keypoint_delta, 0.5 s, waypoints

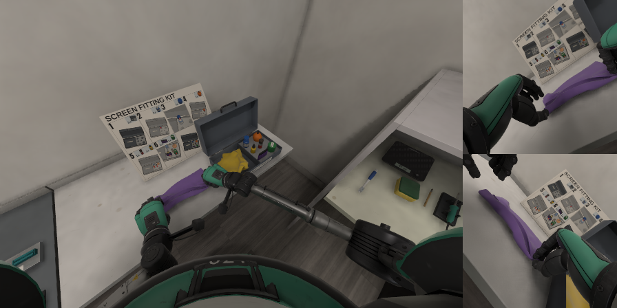R -97 584 329, -27 92 27, -81 -37 45, 0, tips 15 33 124, 21 47 125, 4 48 125, -13 47 122, -28 49 109. L -233 529 190, -21 90 37, 53 43 -74, 30, tips 15 -24 124, 21 -69 125, 4 -69 125, -13 -70 122, -28 -72 109. Base. Camera 604, 0 77 64, 100 0 0

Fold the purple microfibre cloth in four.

R500500500513507493487495507t500498500i500518501m500515500r500516500l500516500 L500500500498499504502502497t500500500i500500500m500500500r500500500l500500500 B500500499
